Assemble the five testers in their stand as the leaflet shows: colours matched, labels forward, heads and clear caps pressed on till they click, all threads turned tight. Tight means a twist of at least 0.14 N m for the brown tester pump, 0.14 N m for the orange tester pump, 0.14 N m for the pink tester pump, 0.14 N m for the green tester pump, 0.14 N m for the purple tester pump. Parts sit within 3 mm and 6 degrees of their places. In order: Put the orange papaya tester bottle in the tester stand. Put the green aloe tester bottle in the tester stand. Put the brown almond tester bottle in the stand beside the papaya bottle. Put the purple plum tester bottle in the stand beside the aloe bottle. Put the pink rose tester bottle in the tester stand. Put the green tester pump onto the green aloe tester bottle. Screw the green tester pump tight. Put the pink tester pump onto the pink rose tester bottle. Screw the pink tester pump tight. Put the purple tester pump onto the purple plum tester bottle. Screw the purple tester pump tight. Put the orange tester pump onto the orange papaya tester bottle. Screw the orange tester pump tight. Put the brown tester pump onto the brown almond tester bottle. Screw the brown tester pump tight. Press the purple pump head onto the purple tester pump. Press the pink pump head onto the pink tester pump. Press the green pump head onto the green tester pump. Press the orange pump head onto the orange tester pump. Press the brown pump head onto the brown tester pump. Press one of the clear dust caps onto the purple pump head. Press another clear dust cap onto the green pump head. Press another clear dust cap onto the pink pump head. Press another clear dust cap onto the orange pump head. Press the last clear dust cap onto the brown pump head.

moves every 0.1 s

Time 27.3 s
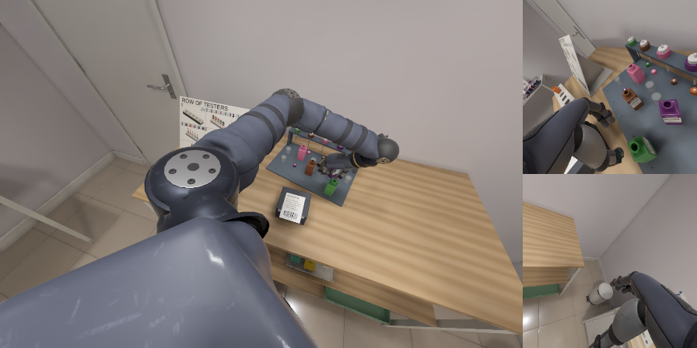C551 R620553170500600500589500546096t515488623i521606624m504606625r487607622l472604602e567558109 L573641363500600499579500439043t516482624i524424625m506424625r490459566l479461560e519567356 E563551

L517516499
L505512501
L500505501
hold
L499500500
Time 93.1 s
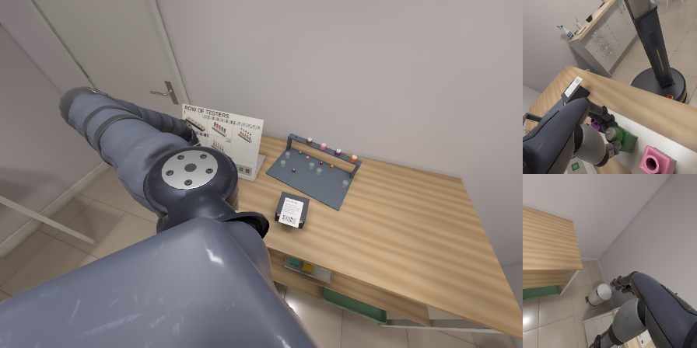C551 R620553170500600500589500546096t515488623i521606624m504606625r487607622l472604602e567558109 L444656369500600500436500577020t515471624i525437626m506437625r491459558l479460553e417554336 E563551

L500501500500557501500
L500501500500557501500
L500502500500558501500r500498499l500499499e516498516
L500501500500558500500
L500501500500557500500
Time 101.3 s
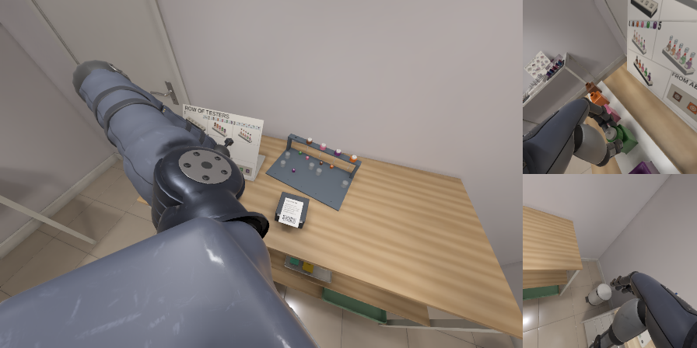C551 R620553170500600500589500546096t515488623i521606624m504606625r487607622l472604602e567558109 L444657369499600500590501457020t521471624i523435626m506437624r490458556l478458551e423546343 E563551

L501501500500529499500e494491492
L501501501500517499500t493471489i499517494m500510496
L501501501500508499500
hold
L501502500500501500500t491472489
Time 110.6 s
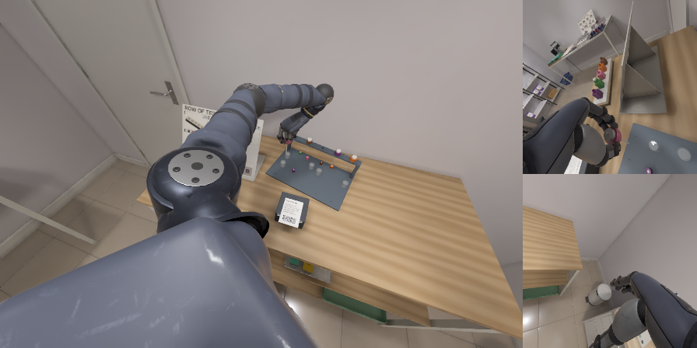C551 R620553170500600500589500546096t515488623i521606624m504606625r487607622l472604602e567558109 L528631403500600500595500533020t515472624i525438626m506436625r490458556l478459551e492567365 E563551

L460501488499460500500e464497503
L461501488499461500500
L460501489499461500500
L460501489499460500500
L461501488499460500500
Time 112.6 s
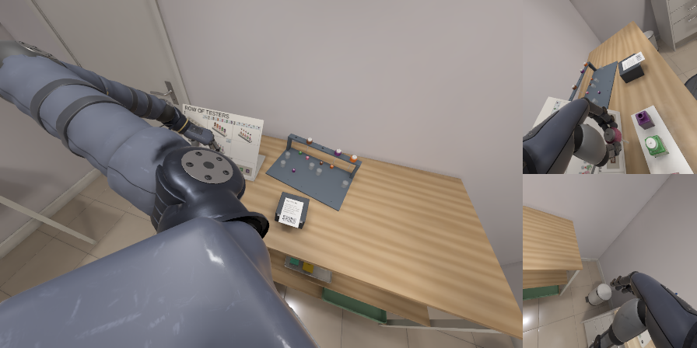C551 R620553170500600500589500546096t515488623i521606624m504606625r487607622l472604602e567558109 L447632378502600500400502493020t516472624i524438626m506437625r490457556l478459551e411533322 E563551

L462500488500462500500
L462500488500461500500
L464502488500463500500
L473509491500473500500
L484515495500485501500
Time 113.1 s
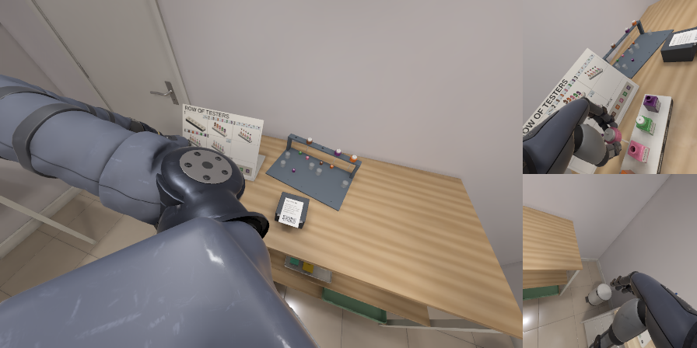C551 R620553170500600500589500546096t515488623i521606624m504606625r487607622l472604602e567558109 L428633372502600502425503434020t516472624i524438626m506437625r490457556l478459551e405529304 E563551

L494512499500494501500
L499505501
hold
Lt502477492
hold
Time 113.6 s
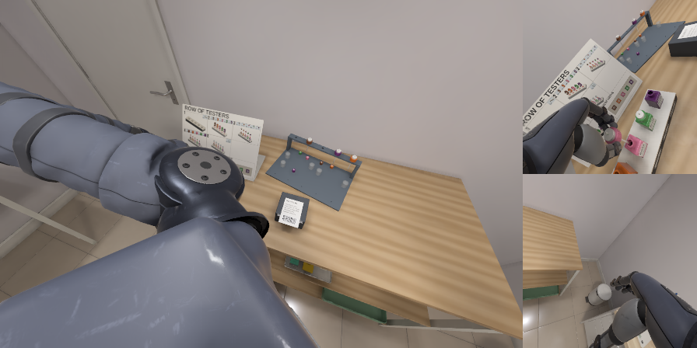C551 R620553170500600500589500546096t515488623i521606624m504606625r487607622l472604602e567558109 L426637372501600502428502430020t516472624i524438626m506437625r490457556l478459551e405531303 E563551

hold
L500502501
L500505503499500499500
L500512502
L501520501499500500500
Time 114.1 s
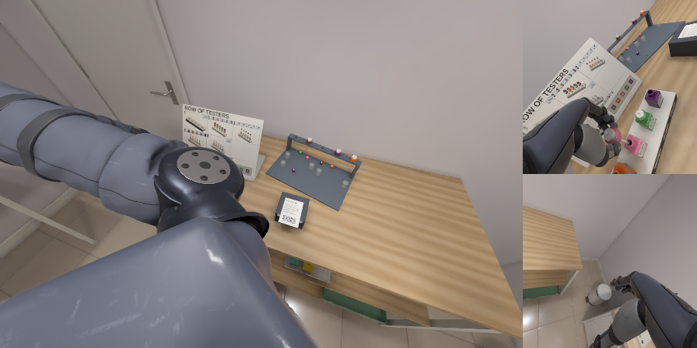C551 R620553170500600500589500546096t515488623i521606624m504606625r487607622l472604602e567558109 L426639372502600501428502430020t515472624i524438626m506436625r490457556l478459551e404533305 E563551

L500526500
L500528500
L500525500e496524502
L500519500
L500510500
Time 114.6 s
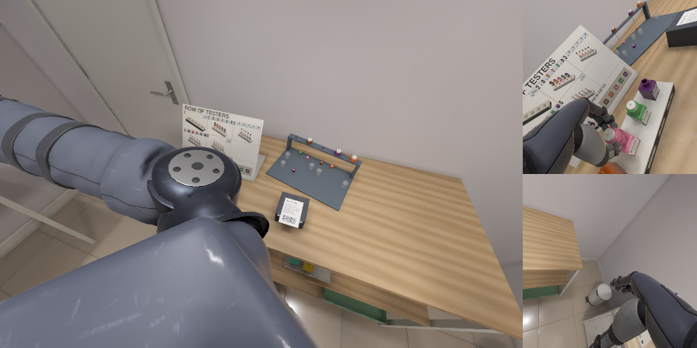C551 R620553170500600500589500546096t515488623i521606624m504606625r487607622l472604602e567558109 L426652372502600500428501430020t515472624i524438626m506436625r490457556l478459551e403544307 E563551

hold
hold
hold
L500501500
L500502500
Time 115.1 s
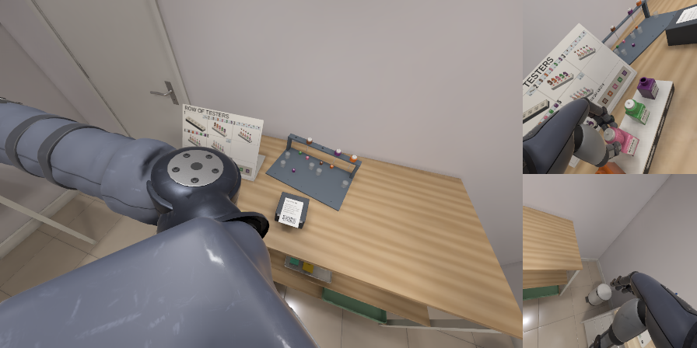C551 R620553170500600500589500546096t515488623i521606624m504606625r487607622l472604602e567558109 L426653372502600500428501430020t515472624i524438626m506436625r490457556l478459551e403545307 E563551

L500503500
L500503500
L500503500
L500503499
L500504499
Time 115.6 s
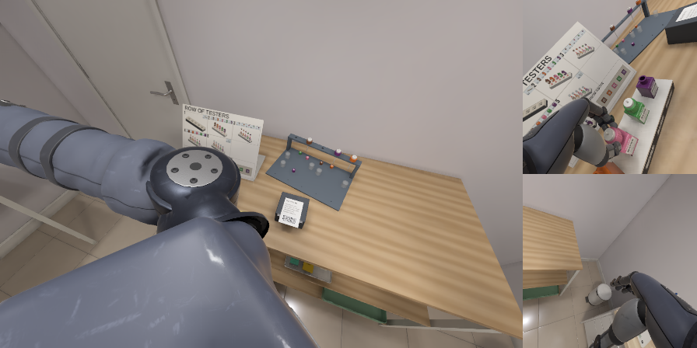C551 R620553170500600500589500546096t515488623i521606624m504606625r487607622l472604602e567558109 L426654372502600500428501430020t515472624i524438626m506436625r490457556l478459551e403546307 E563551

L500505500
hold
hold
hold
hold
L500501500500515500500t501478493
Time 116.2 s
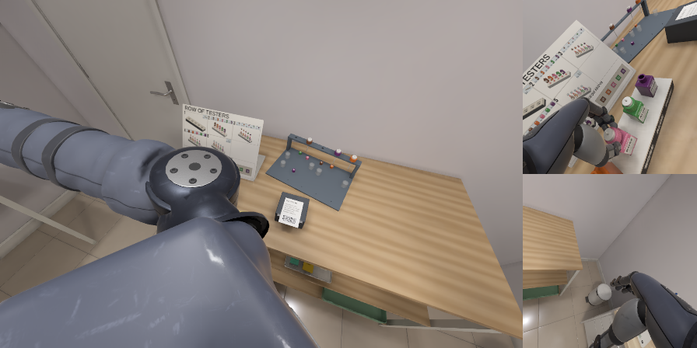C551 R620553170500600500589500546096t515488623i521606624m504606625r487607622l472604602e567558109 L426656372502600500428501430020t515472624i524438626m506436625r490457556l478459551e402547308 E563551

L500501500500531500500
L499501500500545500500
L499501500500553500500
L500501501499556500500
L500501500499557500500e522514542
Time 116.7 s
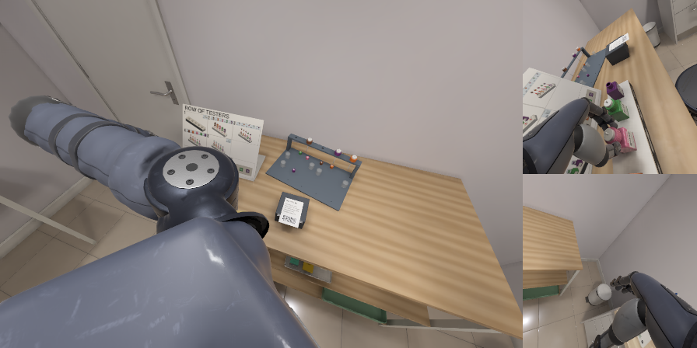C551 R620553170500600500589500546096t515488623i521606624m504606625r487607622l472604602e567558109 L426656372502600499400502503020t515472624i524438626m506436625r490457556l478459551e408553323 E563551

L500501500500557501500
L500501500500557501500
L500501500499558501500
L500501501499558500500e524498529
L500501501499557500500
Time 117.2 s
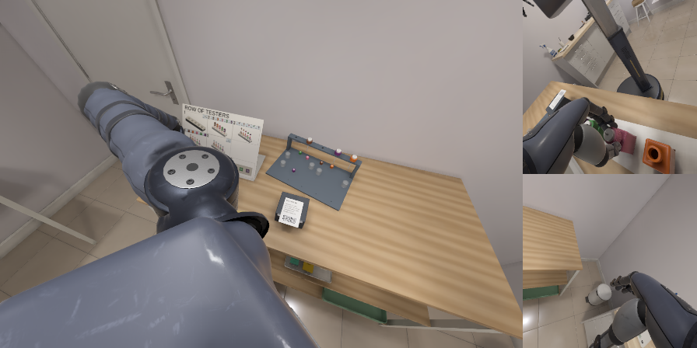C551 R620553170500600500589500546096t515488623i521606624m504606625r487607622l472604602e567558109 L426656372500600498453501588020t515472624i524438626m506437625r490457556l478459551e421555341 E563551

L500501500500557501500e513493512
L500501500500558501500
L500501500500558500500
L500501500500557500500e499489498
L501501501500557500500
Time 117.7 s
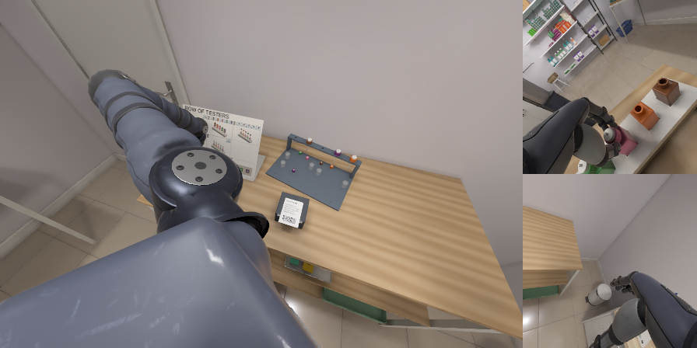C551 R620553170500600500589500546096t515488623i521606624m504606625r487607622l472604602e566558109 L425656372498600499553502585020t515472624i524438626m506437625r490457556l478459551e425550344 E563551

L501501501500557500500e494488493
L500501500500557500500
L501501500501557500500e491486489
L501501500501556500500
L501501500500553500500
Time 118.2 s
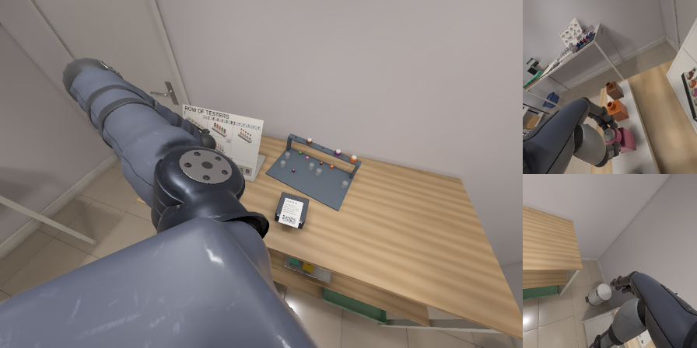C551 R620554170500600500589500546096t515488623i521606624m504606625r487607622l472604602e566558109 L426657373498600501600502496020t514472624i524438626m506437625r490457556l478459551e421543340 E563551

L501501499500547500500e493485488
L501500499500529500500
hold
L500501500
L500501500500500499500t503477493
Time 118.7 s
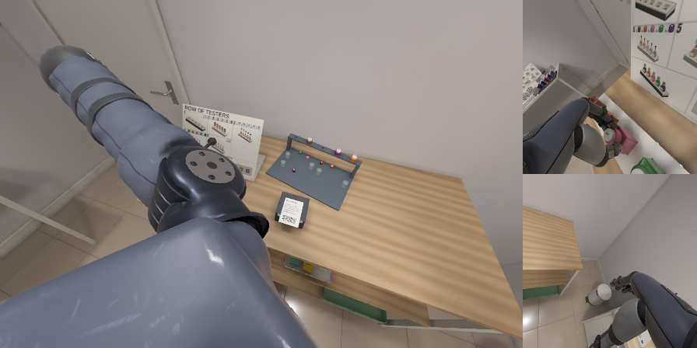C551 R620553170500600500589500546096t515488623i521606624m504606625r487607622l472604602e567558109 L426656373499600501588502453020t514472624i524438626m506436625r490457556l478459551e420539337 E563551

hold
hold
L500500500t502483495i498510497m500507497
Lt500494499i499503499m500502499
L500499500t500501500i500499500m500499500
L500499500500497500500t500502500i500498500m500498500
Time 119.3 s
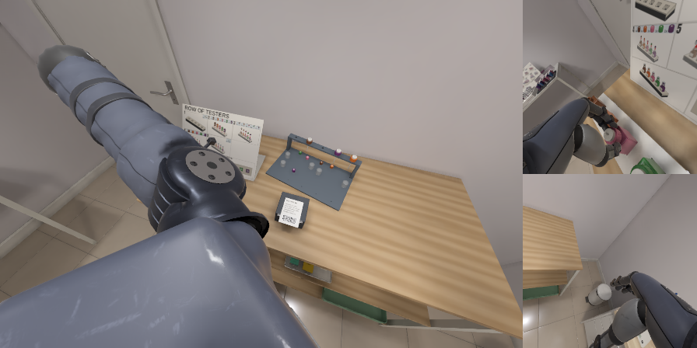C551 R620553170500600500589500546096t515488623i521606624m504606625r487607622l472604602e567558109 L426656373499600501588501453022t515473624i524437626m506436625r490457556l478459551e419538336 E563551

L499499500500485500500t500503500i500497500m500497500
L499499500500470500500t500504500i500496500m500496500
L500500500500456500500t500506500i500491500m500493500r500502504l500500503e505515510
L500500500500447500500t500504500r500501504l500501503
L501500501499444500500m501496500r500502507l501502506e508518512
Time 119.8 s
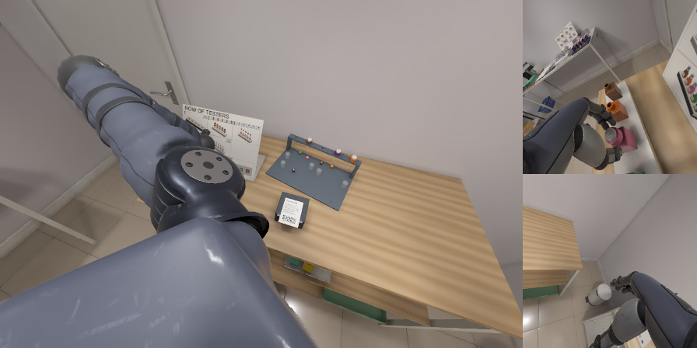C551 R620553170500600500589500546096t515488623i521606624m504606625r487607622l472604602e567558109 L426656372499600502599501511037t514480624i524428626m506428625r490459559l478459553e421544340 E563551

L500500500499443500500t501500500
L500500500500443500500r500500504l500500503e507515509
L500500500500443500500i500501500r500500502l500500502
L500500500500443499500r500500502l500500502e502512503
L500500500500443499500
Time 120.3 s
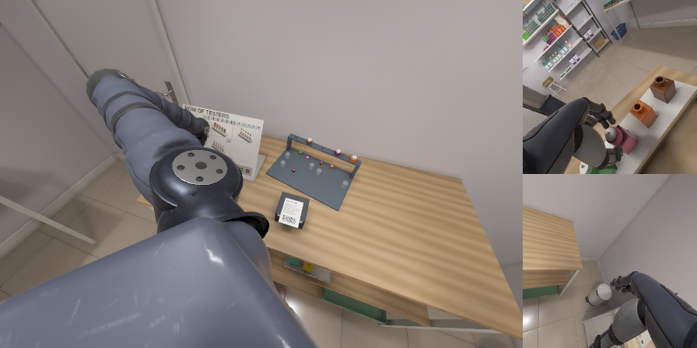C551 R620553170500600500589500546096t515488623i521606624m504606625r487607622l472604602e567558109 L426656372498600500549501587038t515480624i524427626m506427625r490459564l478460558e425551344 E563551

L499500500500443499500r500500502
L499499501500443500500e492508493
L499499500500443500500
L499500499500444499500e479506479
L499500499501444499500
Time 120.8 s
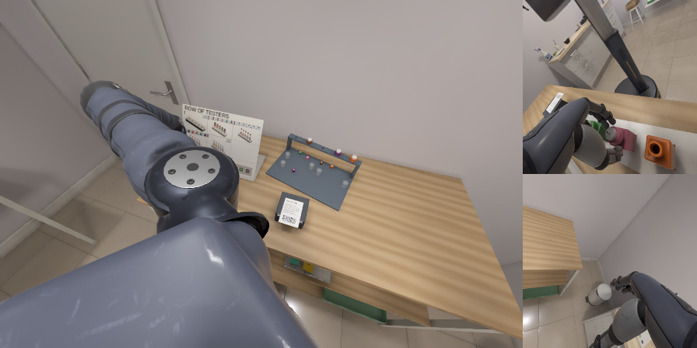C551 R620553170500600500589500546096t515488623i521606624m504606625r487607622l472604602e567558109 L426656373500600499440501580038t515480624i524428626m506427625r490459566l478460559e420555339 E563551

L499500499501443500500
L499500498501443500500e472495461
L499500498501443500500
L499499499501443500500
L500499499501444500500
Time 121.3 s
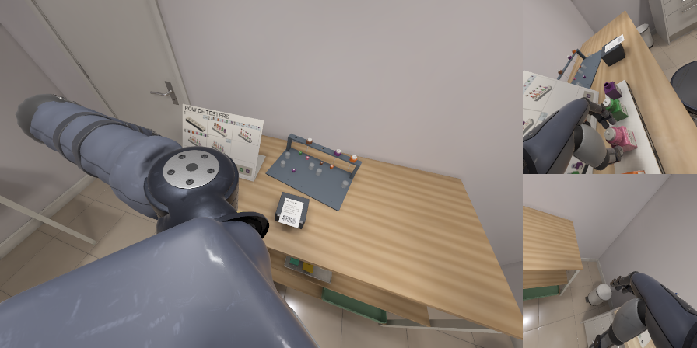C551 R620553170500600500589500546096t515488623i521606624m504606625r487607622l472604602e567558109 L426656373500600499401500488038t515480624i524428626m506427625r490459566l478460559e407552320 E563551

L500499499501447500500
L500499499500453500500
L500499499500471500500
hold
L500500500501499501500
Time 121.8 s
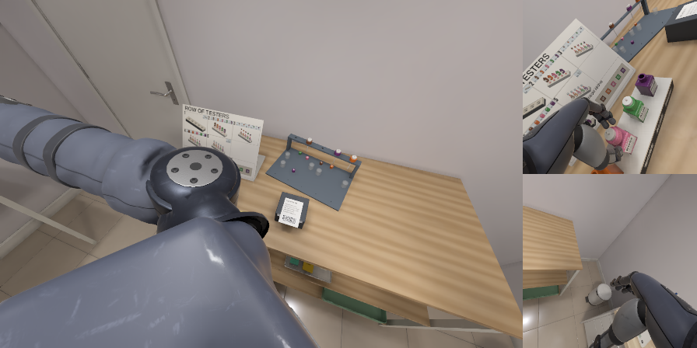C551 R620553170500600500589500546096t515488623i521606624m504606625r487607622l472604602e567558109 L426656373501600499429500430038t515480624i524428626m506427625r490459566l478460559e403546309 E563551

hold
hold
L499500500500500500500t500495500i500506500m500504500
Li500507500m500505500
L500500500t500495500i500507499m500505500
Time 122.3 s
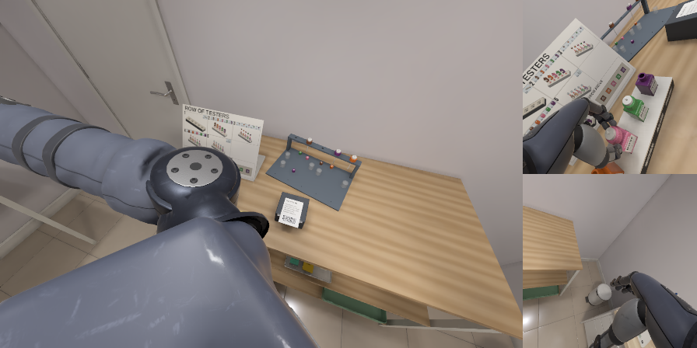C551 R620553170500600500589500546096t515488623i521606624m504606625r487607622l472604602e567558109 L426656372500600500429500430029t515476624i524433626m506431625r490459566l478460559e403546309 E563551

Lt500495500i500507499m500505500
Lt500496500i500506500m500505500
Lt500501500i499500500m500505500
Lt500501500i499499500m500505500
Lt500493498i499505498m500502499
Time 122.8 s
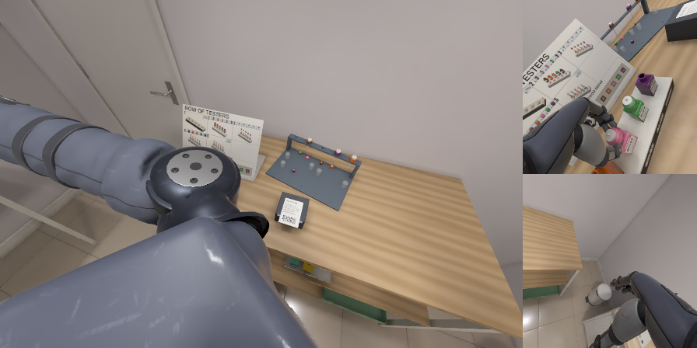C551 R620553170500600500589500546096t515488623i521606624m504606625r487607622l472604602e567558109 L426656372500600500429500430025t515476625i523435626m506436626r490459566l478460559e403546309 E563551

Lt501480495i499511497m499506497r500500497l501500498
Lt502478494i499512497m499506497
L500500500500502500500t502477493i498512496m499509496l501500497
L500501500500515500500t503477493i498513496r500500497e501507505
L500502500500530500500m500510496l500500498
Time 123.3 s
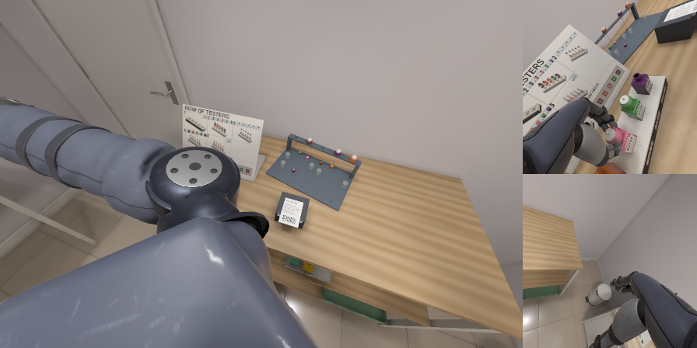C551 R620553170500600500589500546096t515488623i521606624m504606625r487607622l472604602e567558109 L426656372500600500419500441020t515472624i524437626m505437625r490459562l479460556e403547310 E563551

L500502501500544500500t503476492i498514496r500500497l500500498
L500502501500553500500t502474491i497515495m500511495r500500497l500500498
L500502501500557500500t503471489i497517494m500513494l500499498
L500501500499557500500t503470488i497518493r500500497l500499498e521513540
L500501500499557501500l500499498
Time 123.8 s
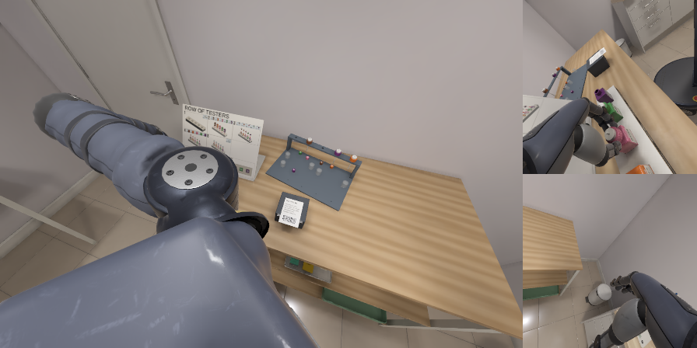C551 R620553170500600500589500546096t515488623i521606624m504606625r487607622l472604602e567558109 L426656372500600500406500534020t516472624i524437626m506437625r491459558l479459553e410554326 E563551

L500501501500558501500t502470488r499499498l500499498
L500501501500558500500e527503533
L500501500499557500500
L500501500500557501500r500499499
L500501500500558501500e514493514
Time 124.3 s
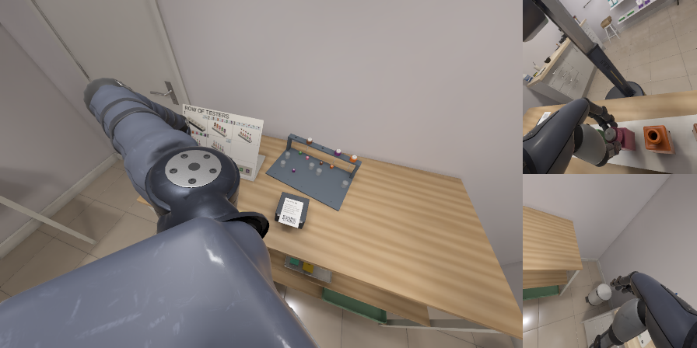C551 R620553170500600500589500546096t515488623i521606624m504606625r487607622l472604602e567558109 L426656372500600501482500598020t516472624i524437626m506437625r490458557l478459551e422554342 E563551

L501501500500558501500
L501501500500557500500
L500501500500557500500e500492500
L500501501500557501500
L500501501500557501500
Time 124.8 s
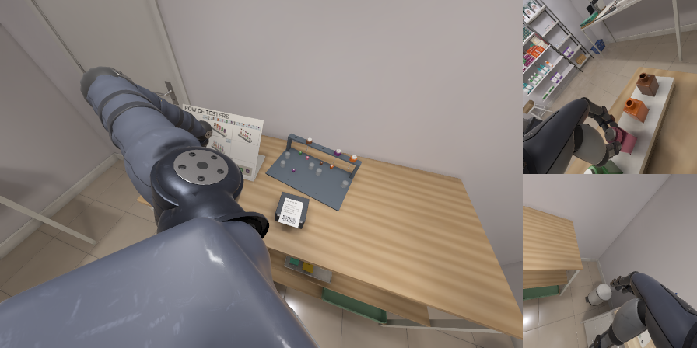C551 R620553170500600500589500546096t515488623i521606624m504606625r487607622l472604602e567558109 L426656373500600500577500564020t516472624i524437626m506437625r490458556l478459551e424549343 E563551

L500502500500557500500e494487492
L500501500500557500500
L500501500500556500500e491485488
L500501500500553500500
L500501500501546500500
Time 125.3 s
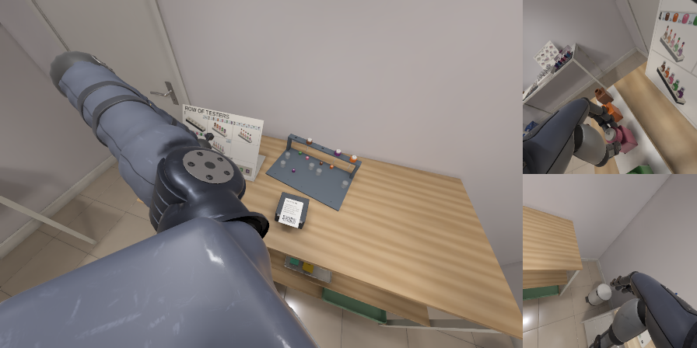C551 R620553170500600500589500546096t515488623i521606624m504606625r487607622l472604602e567558109 L426657373500600500597500477020t515472624i524437626m506437625r490458556l478459551e420541338 E563551

L500501499501528500500
L500501500500510500500
hold
L500501500500500500500
hold
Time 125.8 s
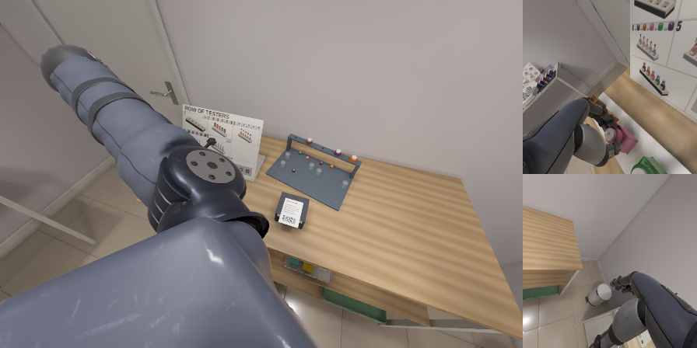C551 R620553170500600500589500546096t515488623i521606624m504606625r487607622l472604602e566558109 L426657372500600500588500453020t515472624i524437626m506437625r490458556l478459551e420538337 E563551

hold
Lt502477492i497514495m500510496r500499499
L500500500t500492498i499505499m500503499r500499500
Lt500501500i500499500m500499500r500501500
L500499500500497500500t500502500i500498500m500498500r500501500
L500499500500485500500t500503500i500497500m500497500e499506501
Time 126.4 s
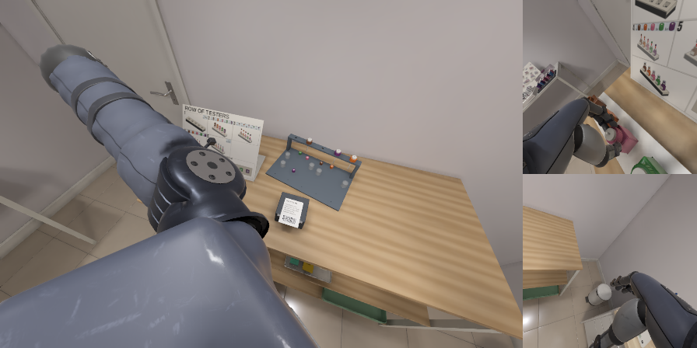C551 R620553170500600500589500546096t515488623i521606624m504606625r487607622l472604602e567558109 L426656372500600500588500453023t516473624i524435626m506435625r490458556l478459551e420538337 E563551

L500500501500470500500t500503500i500496500m500496500
L499500501500456500500t500506500i500492500m500492500r500501502l500501501
L500500501500447500500t500504500m500494500r500501506l500502505e507517511
L501500501500444500500i500496499r500501505l500501504
L501500500500443500500l500501503e507518510
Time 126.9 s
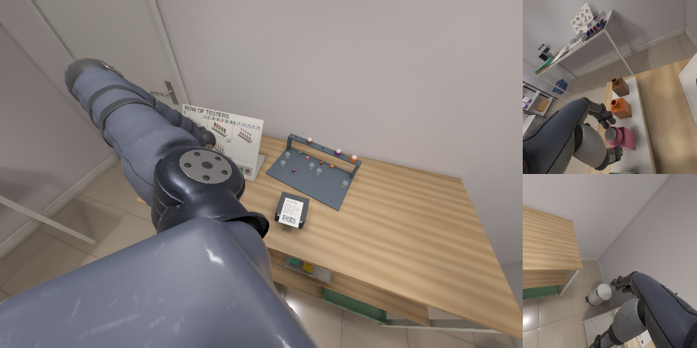C551 R620553170500600500589500546096t515488623i521606624m504606625r487607622l472604602e567558109 L426656372500600501598500521037t515479624i524427626m506427625r490460560l478460554e422545341 E563551

L499500500500442500500r500500502l500500502
L499500500500443499500r500500502
L499500500499443499500r500500502l501500502e503512504
L500500500499443499500r500500502
L500500500500443500500r500500502l501500502e496510497
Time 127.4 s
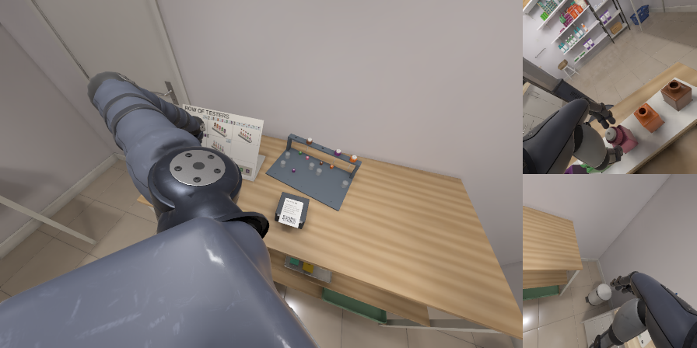C551 R620553170500600500589500546096t515488623i521606624m504606625r487607622l472604602e567558109 L426656372500600500519500598038t515479624i524427625m506427625r490460564l479461558e425552344 E563551

L499499500500444500500r500500502
L499499500500444499500e485507486
L499500499501443499500l500500501
L499501499501443500500e476504472
L499500499500443500500
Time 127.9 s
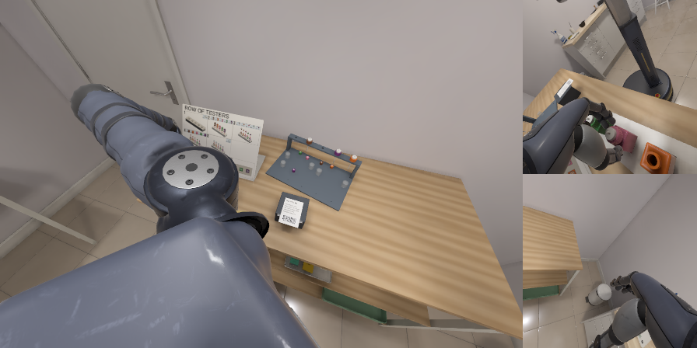C551 R620553170500600500589500546096t515488623i521606624m504606625r487607622l472604602e567558109 L426656373500600500432500573038t515480624i524427625m506427625r490460566l479461559e417555336 E563551

L500500498500443499500
L500499498501443499500
L500499499501443500500e477488458
L500499499500444500500
L500499499501447500500
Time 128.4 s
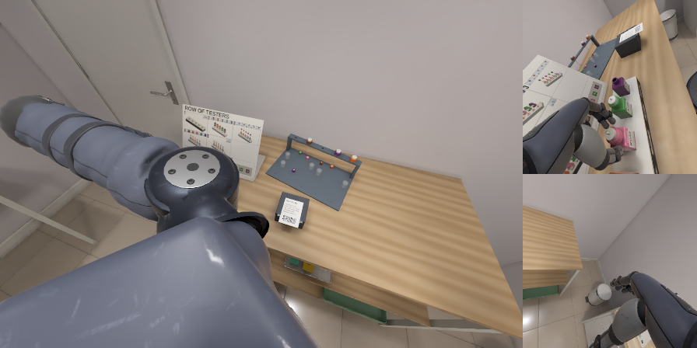C551 R620553170500600500589500546096t515488623i521606624m504606625r487607622l472604602e567558109 L426656373500600499405500468038t515479624i524427625m506427625r490460566l479461560e406550316 E563551

L499499499501453500500
L500500499501471500500
hold
hold
hold
